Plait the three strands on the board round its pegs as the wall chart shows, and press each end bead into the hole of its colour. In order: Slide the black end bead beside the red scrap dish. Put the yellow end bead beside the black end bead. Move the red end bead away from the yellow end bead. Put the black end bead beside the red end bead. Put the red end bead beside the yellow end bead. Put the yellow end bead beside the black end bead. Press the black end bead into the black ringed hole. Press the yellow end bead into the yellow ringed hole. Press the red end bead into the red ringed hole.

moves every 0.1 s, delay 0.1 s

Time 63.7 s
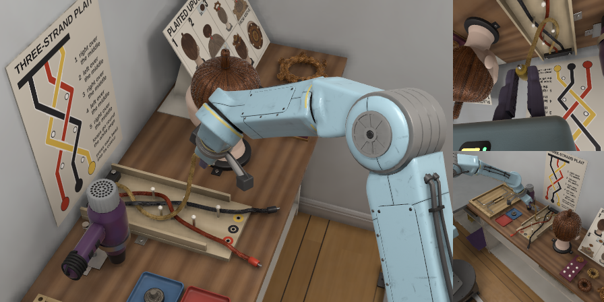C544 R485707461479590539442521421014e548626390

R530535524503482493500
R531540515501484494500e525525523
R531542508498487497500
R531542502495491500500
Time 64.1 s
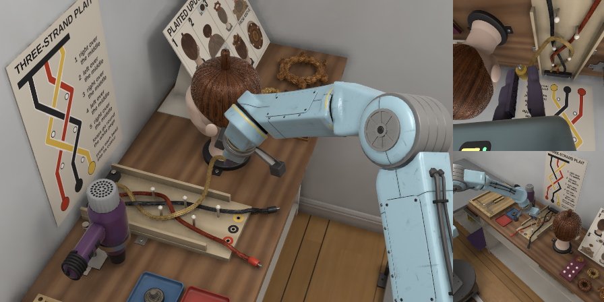C544 R498722472478590537470530409014e557637401

R525539492491497504500
R521535482488503508500
R517530475488507508500
R515527471490508507500
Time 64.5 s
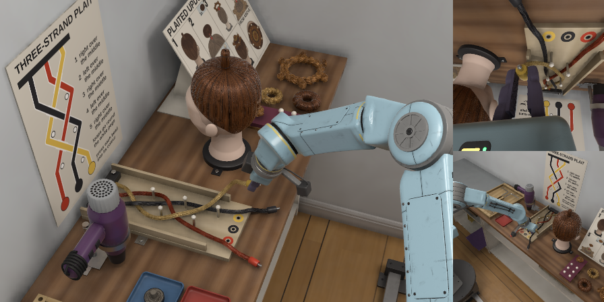C544 R509739469471593525474517405014e571647408

R512526476493506506500
R512526486495505504500
R510526493496504503500
R508524498497503502500
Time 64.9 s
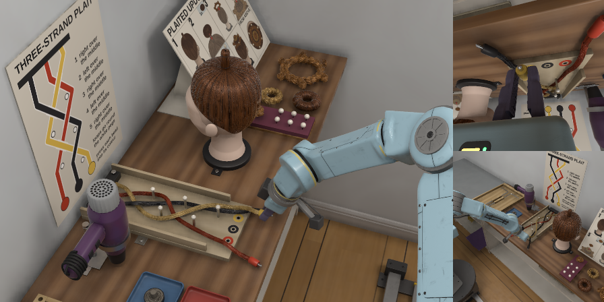C544 R515751460465592517463503407014e578651409

R506521500
R503516500500501500500
R500508500
R500503500500500500510
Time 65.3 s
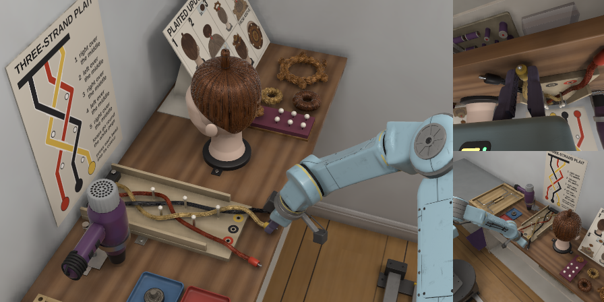C544 R518760459464592516461500408014e579657412

R500502500499500500507
R499501499
hold
hold
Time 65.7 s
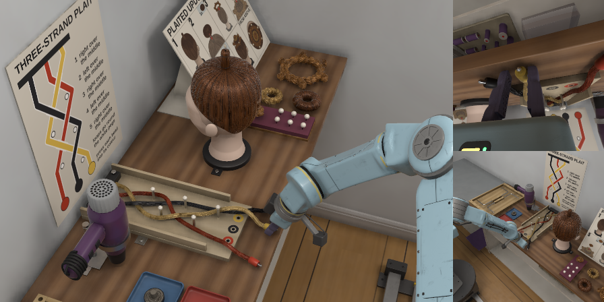C544 R517761459463592515460500408024e579658412

hold
hold
hold
hold
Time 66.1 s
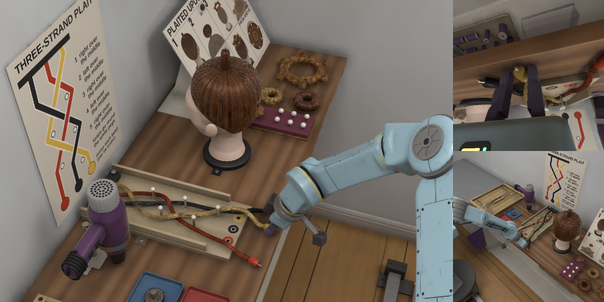C544 R517761459464592515460500408021e579658412

R501493499
R503486499500499498500
R503484502497493489500
R502486506494487479503e467491500
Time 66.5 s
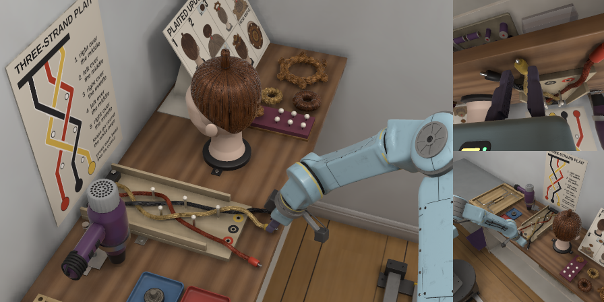C544 R518757459466593514462500407021e580655411

R499491509493482472500e448497503
R499495511493479467503
R499498512495478464500
R498498512499478464500
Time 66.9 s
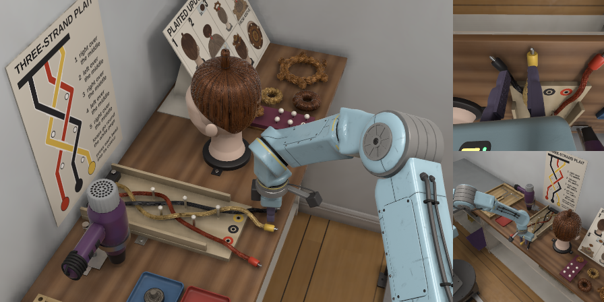C544 R518754463507600500490500401026e560654412

R498497512502478464500
R498496513505479465500
R498497510506483472500
R498498507505488481503
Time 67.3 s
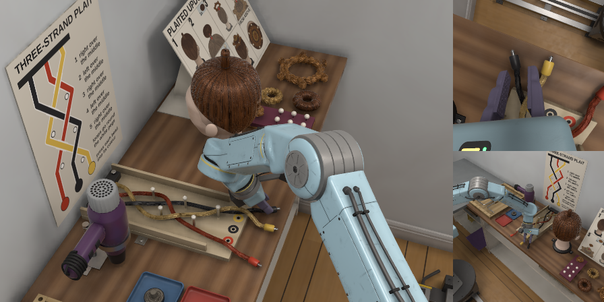C544 R518752468554584512521500402026e531661409

R499499504502494490500
hold
hold
hold
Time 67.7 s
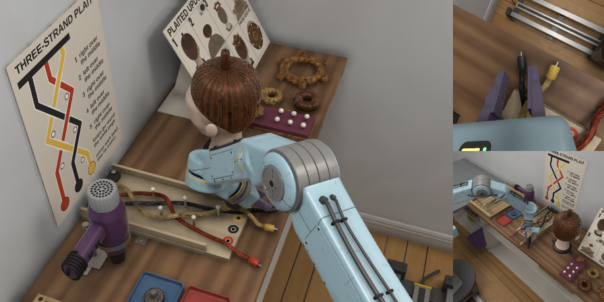C544 R517752469563576518528500404029e523664407

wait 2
R502505501501503500500
R504510501500507500500
R505515502500508500500
R506516503500507500500
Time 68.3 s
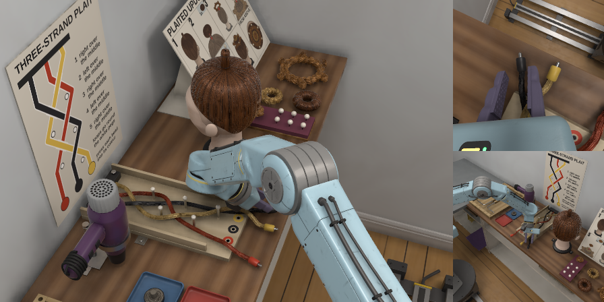C544 R518754469564576515524500403029e522667408

R505514502500504500500
R504510501e504508504
R502506500e503505503
R501502500500500500480e503502502
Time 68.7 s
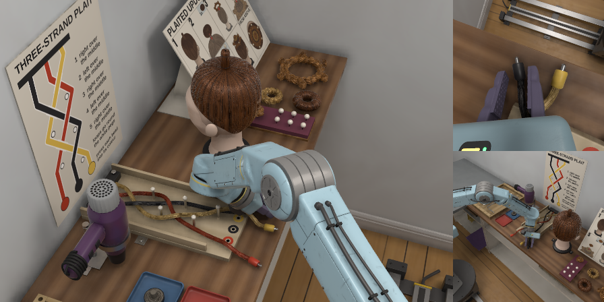C544 R520760470565576511517500401029e523673410

R500501502e500503501
R500501503
R499500502
hold
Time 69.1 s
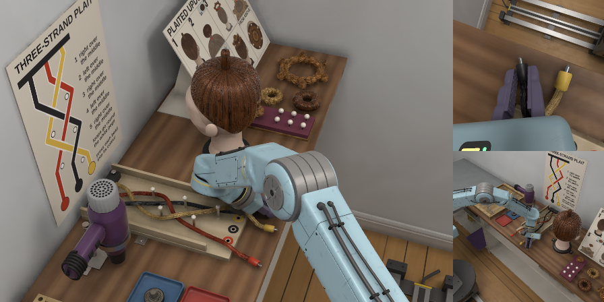C544 R520761471564576511517500401015e523674411

hold
hold
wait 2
R499494501
R497485501500500501500
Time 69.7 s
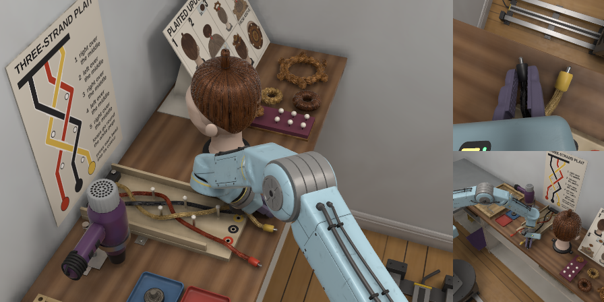C544 R520761471564576511517500401015e523674411

R489475502499501506500
R480467504498501510500
R474461504497501513500
R471460502497502514500
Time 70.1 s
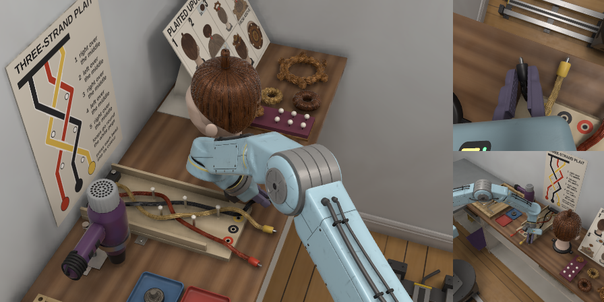C544 R516750472558581510516500401015e524668409

R469461496498504515500
R467463490498505516500
R467464484498506516500e510477493
R468469479498507516500
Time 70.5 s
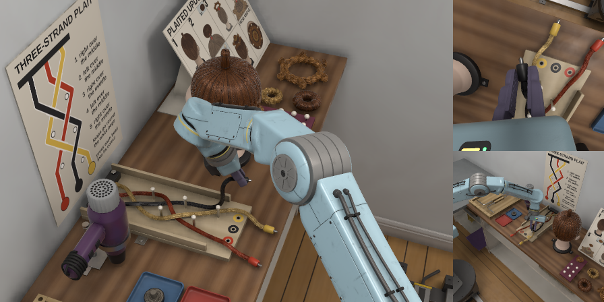C544 R502733471539592505512500401015e526658406

R472482468498508517500
R478495459499508517500
R491511460499505515500
R501522465499503513500
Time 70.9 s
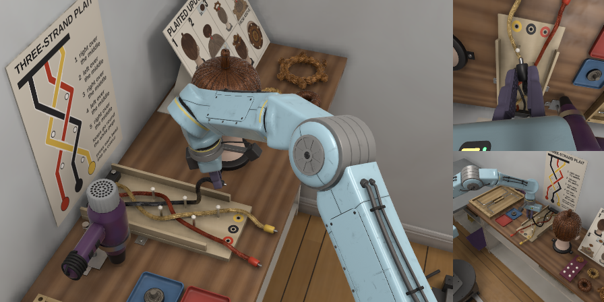C544 R489724458515599501501501400015e534645402

R509529471499502511500
R513531474500500510500
R515531480500498510500e528501508
R515530486499496510500
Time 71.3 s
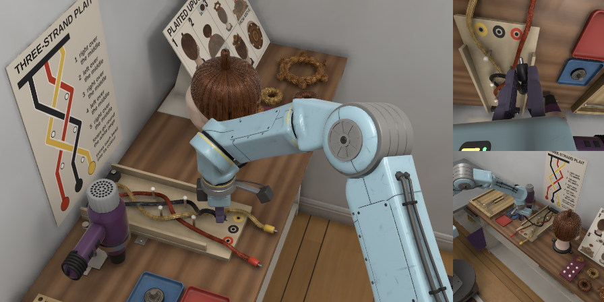C544 R492736444498600500498500400015e545640401

R515530493499493513500
R514528498498490516500
R511518506497485519500
R506508514496481521500
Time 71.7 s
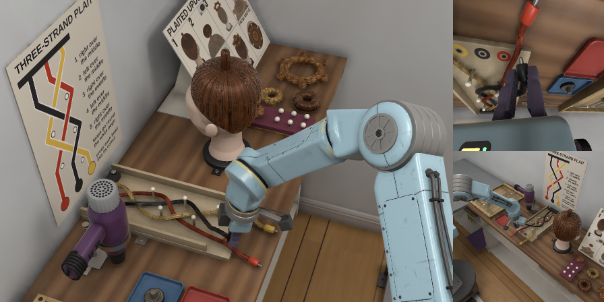C544 R498749440479598498509500400015e560646408

R503502519494479522500
R501498521492479522500
R499497521490480521500
R497497520490481518500
